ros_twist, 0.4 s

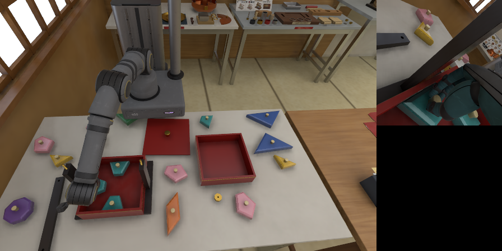R 473 -184 55, -3 -2 -100, -94 -34 4, 7, tips 13 29 104, 20 47 105, 5 49 105. Base. Camera 786 114 754, -63 10 -77, 11 99 4

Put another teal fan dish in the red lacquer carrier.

twist: {linear: {x: 0.000, y: 0.000, z: 0.000}, angular: {x: 0.00, y: 0.00, z: -0.02}}
gripper: {position: 0.005}
thumb: {thumb_x: 0.001, thumb_y: -0.017, thumb_z: 0.005}
index: {index_x: 0.001, index_y: 0.009, index_z: 0.003}
middle: {middle_x: 0.000, middle_y: 0.007, middle_z: 0.004}
cmd_vel: {linear: {x: 0.000, y: 0.000}, angular: {z: 0.000}}
